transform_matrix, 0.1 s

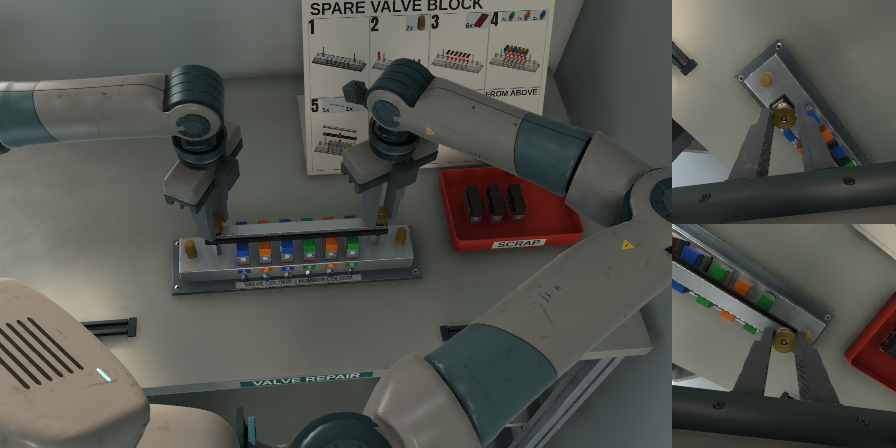R 515 -368 923, 0 0 -100, 40 -92 0, 26. L 518 -117 924, 0 0 -100, 86 -51 0, 27. Base. Camera -112 -177 1854, 55 -11 -83, -11 -99 5
right matrix: 0.917 0.399 0.002 0.515 0.399 -0.917 0.000 -0.368 0.002 0.001 -1.000 0.923; gripper: 0.026
left matrix: 0.506 0.862 -0.002 0.518 0.862 -0.506 -0.004 -0.117 -0.005 0.000 -1.000 0.924; gripper: 0.027
base: 0.000 0.000 0.000

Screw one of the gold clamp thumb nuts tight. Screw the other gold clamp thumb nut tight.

right matrix: 0.966 -0.259 0.001 0.516 -0.259 -0.966 0.000 -0.368 0.001 0.000 -1.000 0.923; gripper: 0.017
left matrix: 0.933 0.360 0.002 0.517 0.360 -0.933 0.003 -0.117 0.003 -0.001 -1.000 0.923; gripper: 0.017
